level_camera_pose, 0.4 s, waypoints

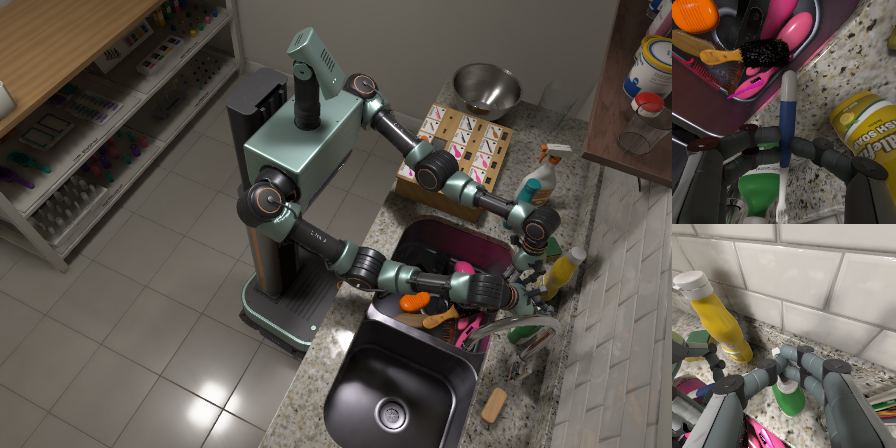R 571 1102 480, 82 56 7, 8 0 -100, 0, tips 0 -4 145, 12 4 146, -12 5 145. L 570 1199 593, 7 97 -25, 96 0 28, 7, tips 0 14 129, 12 -10 130, -12 -9 130. Base. Camera 2193, 3 84 55, 100 -4 0
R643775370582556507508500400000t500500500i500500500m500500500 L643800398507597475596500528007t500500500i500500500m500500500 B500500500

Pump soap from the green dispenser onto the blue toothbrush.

R638757372579560513516501401010t500487501i500512500m500514502 L643795406499595468591515539000t500485488i500510495m500510495
